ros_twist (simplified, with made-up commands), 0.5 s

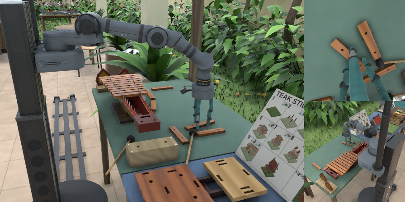R 657 -251 21, 0 0 -100, 20 -98 0, 56. Base. Camera 84 -1299 614, 28 88 -38, 95 -30 0

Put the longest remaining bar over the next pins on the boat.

twist: {linear: {x: 0.000, y: 0.000, z: 0.000}, angular: {x: 0.00, y: 0.00, z: 0.00}}
gripper: {position: 0.030}
cmd_vel: {linear: {x: 0.000, y: 0.000}, angular: {z: 0.000}}
